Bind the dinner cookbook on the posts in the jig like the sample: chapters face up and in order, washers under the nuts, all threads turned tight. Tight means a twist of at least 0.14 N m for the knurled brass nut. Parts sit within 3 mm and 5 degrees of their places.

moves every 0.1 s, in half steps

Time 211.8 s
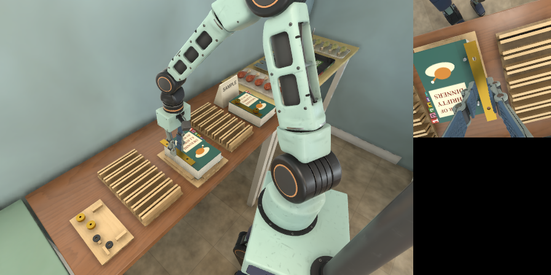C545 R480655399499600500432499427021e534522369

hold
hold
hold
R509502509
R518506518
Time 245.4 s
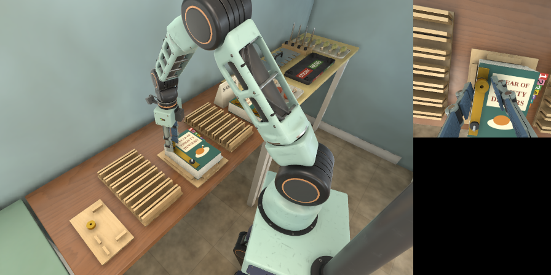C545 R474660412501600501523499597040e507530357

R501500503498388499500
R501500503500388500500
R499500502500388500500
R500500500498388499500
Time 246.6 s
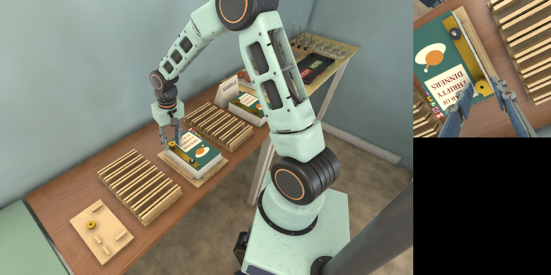C545 R474660412500600501424501434040e522529372

R498500499500388500500e532506530
R500500500500388500500
R500500500498388499500
R499500497498390499500
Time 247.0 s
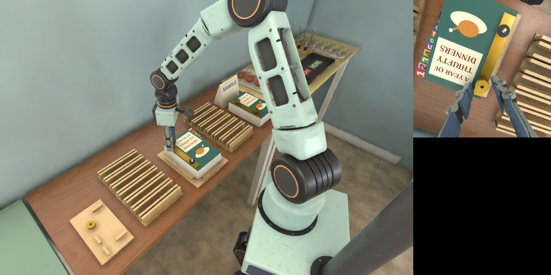C545 R474660412500600501499501400040e528530379

R501502498500388500500
R501500498500390500500
R501500498500388500500
R501500498500388500500
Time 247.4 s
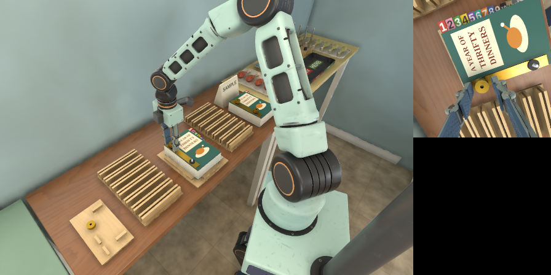C545 R474660412500600501573501432040e534533384

R503500499498388499500
R503500499498390499500
R502502501500390500500e530522533
R502500501500388500500
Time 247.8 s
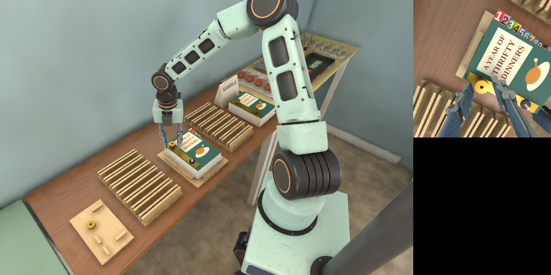C545 R474660412501600501600499509040e540536391

R502500501500390500500
R500500500500412500500
R501500498500458500500
R500500500
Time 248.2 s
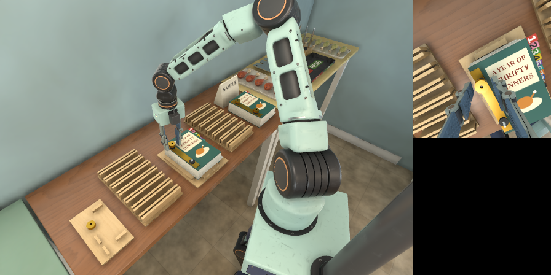C545 R475660412501600501583499556040e544540395

hold
R500500500500500500460
hold
hold
hold
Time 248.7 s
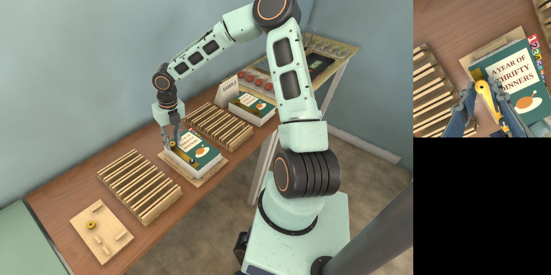C545 R474660412501600501583499556024e544540395

hold
hold
R500500500500526500500
R500500500500570500500
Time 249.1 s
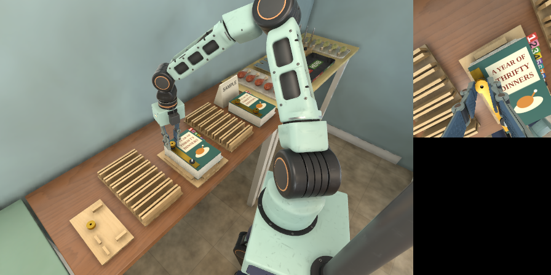C545 R474660412501600501587499550023e543539394

R498500499500602500500
R497502501500612500500e477482475
R499502502500612500500
R499502502500612500500
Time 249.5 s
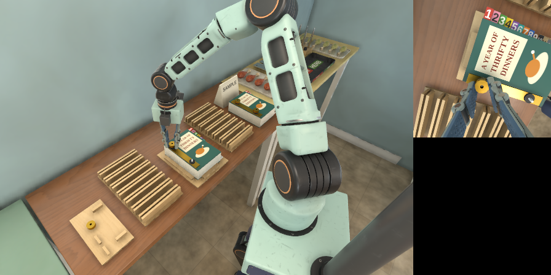C545 R474660412501600500597500474023e538535389

R499502502500614500500
R499502502502612501500
R499502502502612501500
R499502502500612500500
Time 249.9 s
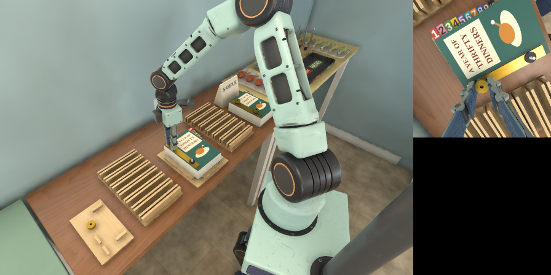C545 R474660412500600500545500410023e532532382

R499502502500612500500
R499502502502612501500e478490477
R501502503502612501500
R501502503500612500500
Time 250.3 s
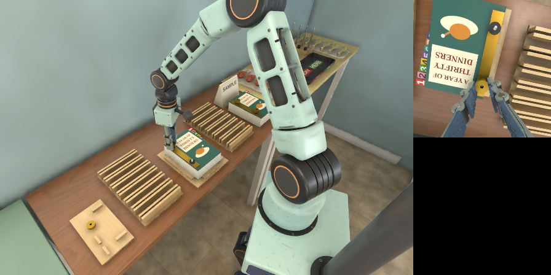C545 R474660412500600500463500407023e527530377

R502502501500612500500
R502502501503612499500
R502502501501612498500
R502502501500612500500
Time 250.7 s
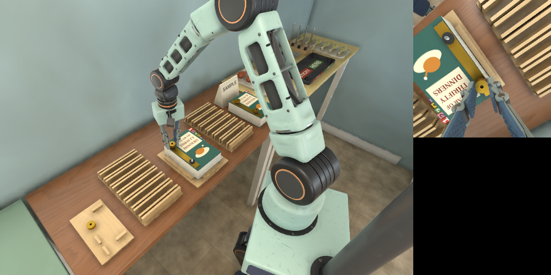C545 R474660412500600501406500465023e521529371

R502502501502612501500
R502502501503614499500
R503502499501612498500e480500478
R503502499500610500500
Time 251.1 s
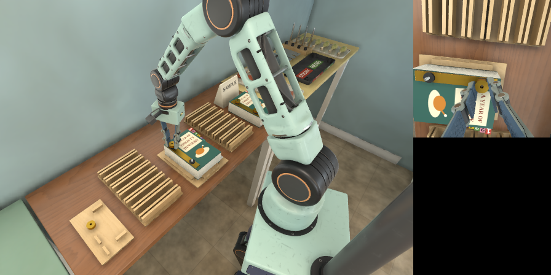C545 R474660412500600501411500546023e516529366

R503502499502612501500
R501502498503612499500
R501500498500610500500
R501500498502612501500
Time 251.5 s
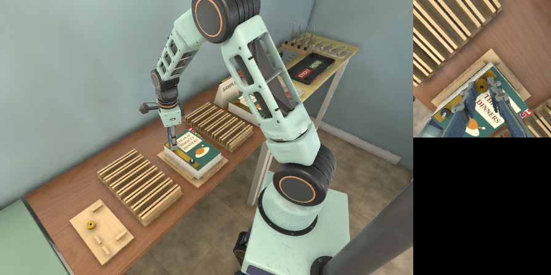C545 R474660412500600500474500597023e511529361

R501500498503612499500
R501500498500612500500
R499500497502612501500
R499500497501612498500
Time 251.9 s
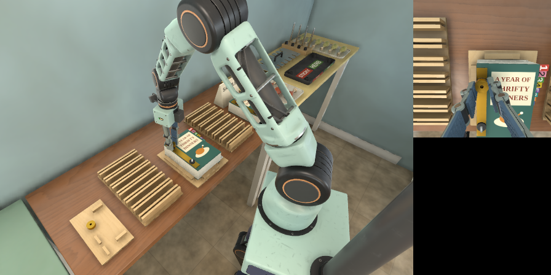C545 R474660412500600500555500583023e505531355

R501500498501586498500e468514470
R500500500501544498500
hold
hold
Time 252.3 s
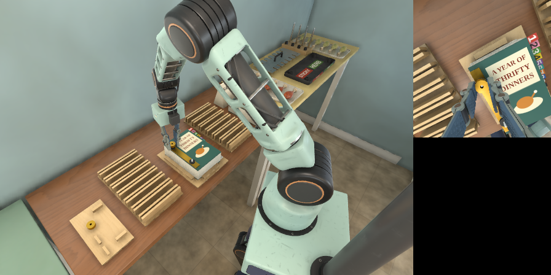C545 R474660411500600500583500555023e501533351

R500500500500498500516
hold
R500500500501500498500
hold
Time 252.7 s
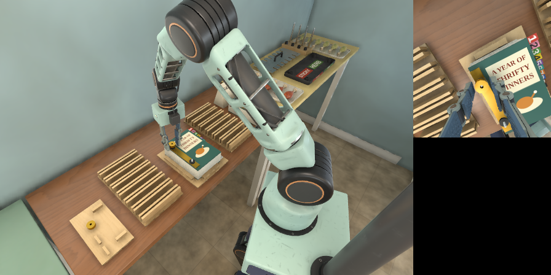C545 R474660411500600500583500555040e501533351

R500500500500492500500
R502500501500454500500e498500499
R502502501500412500500
R500502500500392500500
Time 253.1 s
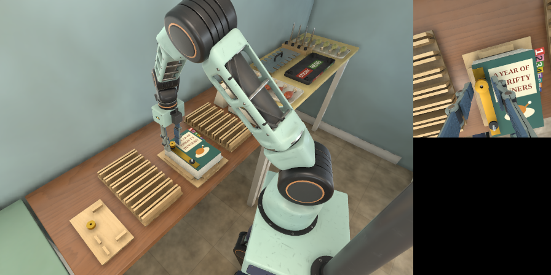C545 R474660411500600501560499580040e501532352

R501500503500388500500
R501500503498388499500
R499500502498388499500
R499500502500390500500
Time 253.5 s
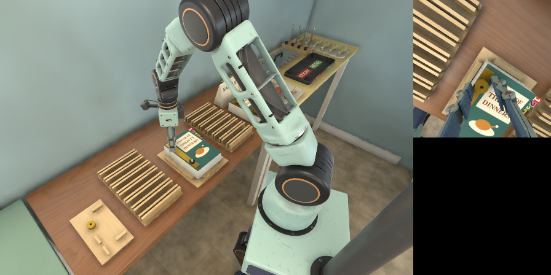C545 R474661412501600501481500598040e507530357

R501500503500388500500
R499500502500388500500
R499500502498388499500
R500500500498388499500
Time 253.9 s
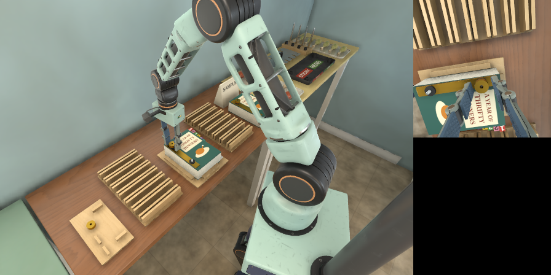C545 R474661412500600501414500552040e512529363

R498500499500388500500
R498500499500386500500
R498500499500388500500
R497500501498388499500
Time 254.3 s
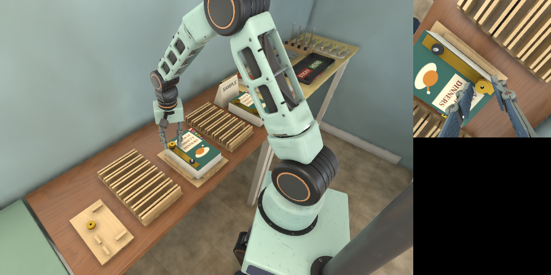C545 R474661412500600501404500471040e517528368

R498500499498388499500
R498500499500390500500
R500500500500390500500
R498500499500388500500
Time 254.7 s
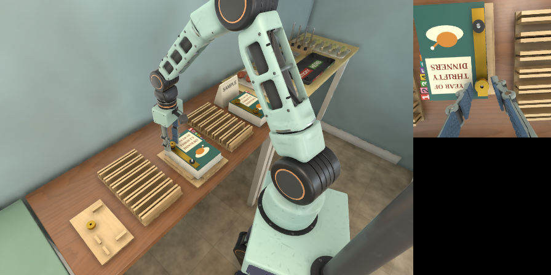C545 R474660412500600501457501410040e522529373

R498500499498386499500e531508532
R501500498498388499500
R503500499500390500500
R501500498500388500500
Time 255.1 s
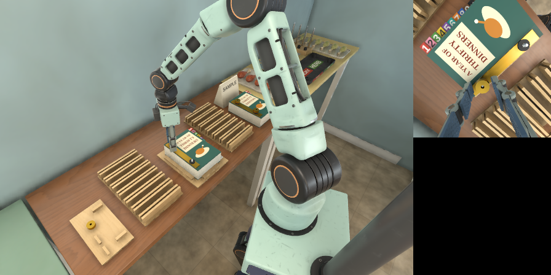C545 R474661412500600501540501408040e528531379

R501500498500390500500
R501500498500388500500
R501500498500386500500
R503500499500388500500
